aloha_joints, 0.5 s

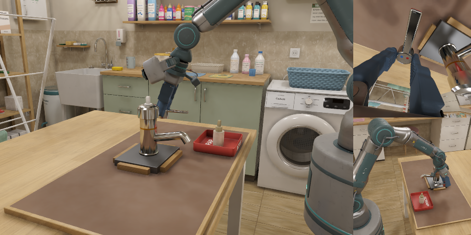R joints -25 27 102 -3 31 8, 594 259 128, 32 12 -94, -34 94 0, 37. Torso joints 159. Camera 49 972 354, 54 -80 -26, -83 -56 1
[-0.443, 0.469, 1.784, -0.057, 0.543, 0.139, 0.41, 0.159]

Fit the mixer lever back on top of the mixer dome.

[-0.608, 0.410, 1.604, -0.155, 0.807, 0.443, 0.00, 0.159]
